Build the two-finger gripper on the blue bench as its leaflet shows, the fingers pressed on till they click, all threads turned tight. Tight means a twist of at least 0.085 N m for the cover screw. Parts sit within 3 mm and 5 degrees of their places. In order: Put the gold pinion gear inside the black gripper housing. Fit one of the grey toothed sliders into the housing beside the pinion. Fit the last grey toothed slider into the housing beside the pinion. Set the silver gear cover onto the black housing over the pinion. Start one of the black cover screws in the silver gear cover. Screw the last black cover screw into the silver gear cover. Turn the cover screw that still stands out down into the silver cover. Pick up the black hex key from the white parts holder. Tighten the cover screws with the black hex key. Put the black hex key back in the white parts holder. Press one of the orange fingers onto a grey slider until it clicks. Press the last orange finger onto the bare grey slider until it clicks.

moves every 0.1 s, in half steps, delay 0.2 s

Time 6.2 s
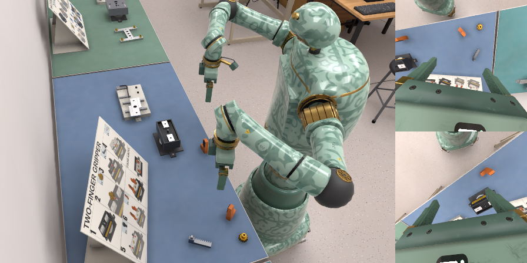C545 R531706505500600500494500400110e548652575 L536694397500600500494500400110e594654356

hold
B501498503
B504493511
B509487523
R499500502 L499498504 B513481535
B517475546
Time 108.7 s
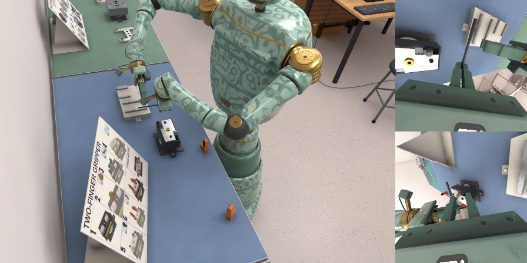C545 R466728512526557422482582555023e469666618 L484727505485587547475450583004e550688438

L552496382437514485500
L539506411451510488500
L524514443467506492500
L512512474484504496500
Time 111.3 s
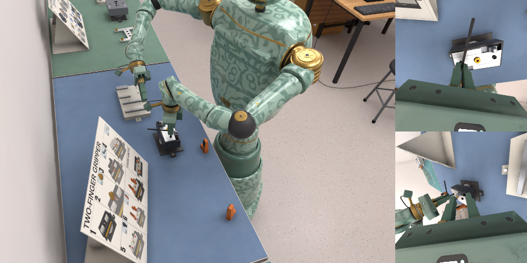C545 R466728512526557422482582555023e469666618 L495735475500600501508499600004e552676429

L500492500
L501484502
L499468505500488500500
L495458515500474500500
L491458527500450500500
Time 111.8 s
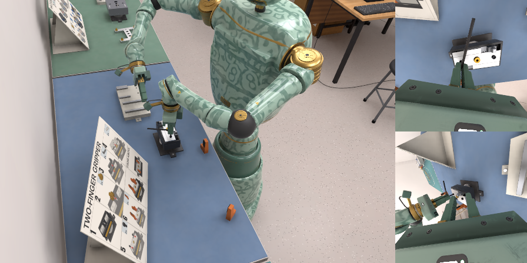C545 R466728512526557422482582555023e469666618 L495733475500600501508499600004e551675429

L487464536498430501500
L485474542499420503500
L484482543501418502500
L485490542501418502500
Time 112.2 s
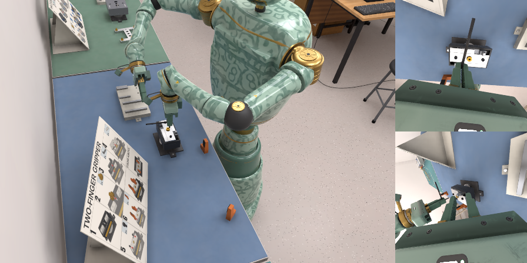C545 R466728512526557422482582555023e469666618 L494725480500600500475500597004e547667431

L485494542500420500500
L486504543500418500500
L485514542500422500500
L490528530501444502500
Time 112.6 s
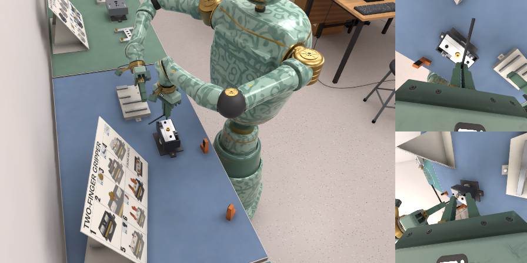C545 R466728512526557422482582555023e469666618 L490723488500600500426500567004e542661437

L496534516501468502500
L500524507
L501508502500496500500
L500500500
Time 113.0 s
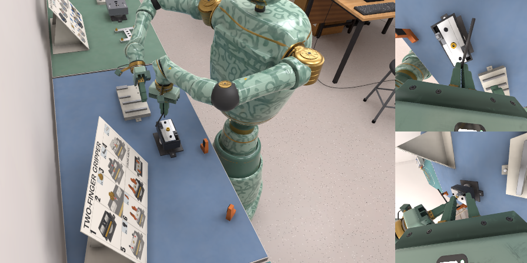C545 R466728512526557422482582555023e469666618 L488728495500600500405500531004e538661443

hold
L502502499
L503514498498498501500
L506526499
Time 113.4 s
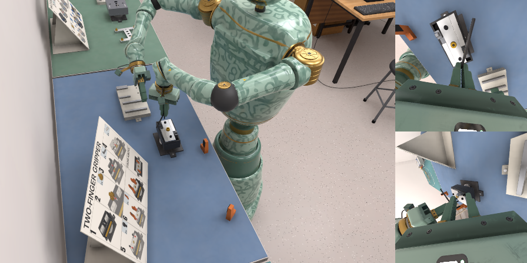C545 R466728512526557422482582555023e469666618 L488730495500600500404500529004e538662444

L506526499
L503518498
L502510499
hold
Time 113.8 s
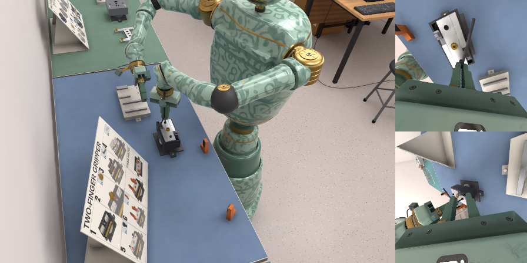C545 R466728512526557422482582555023e469666618 L489734495500600500404500528004e538664444

hold
L502502499500518500500
L503502501500534500500
L503502501499542498500
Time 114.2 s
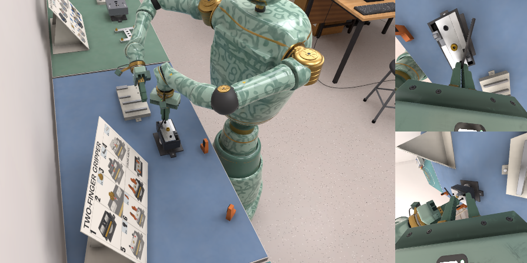C545 R466728512526557422482582555023e469666618 L489735495499600500404499528004e539665444

L503502501499544498500
L503502501501546497500
L502498499500500500500
hold
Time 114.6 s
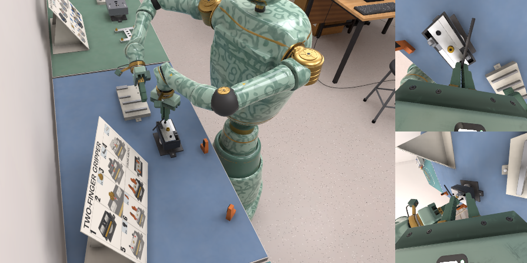C545 R466728512526557422482582555023e469666618 L489735495499600500415500552004e539667444

hold
hold
hold
hold
L500492500
